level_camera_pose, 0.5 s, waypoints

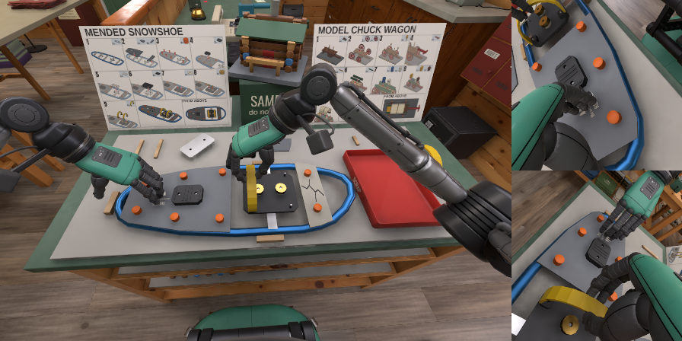R -6 345 268, 0 100 -1, -100 0 -6, 16, tips 15 33 124, 23 63 125, 6 64 124, -9 40 63, -21 39 57. L -285 393 240, -23 97 -1, -97 -23 -6, 96, tips 15 12 123, 21 -106 124, 4 -106 125, -13 -107 122, -28 -104 102. Base. Head -3 43. Camera 1276, 1 78 63, 100 -1 0
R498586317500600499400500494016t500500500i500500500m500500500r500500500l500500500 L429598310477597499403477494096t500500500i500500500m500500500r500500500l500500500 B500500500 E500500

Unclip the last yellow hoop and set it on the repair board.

R500586317501600499400501495001t501511497i499493498m499495498r499500495l501501496 L428600310473596498404473494096m498495501
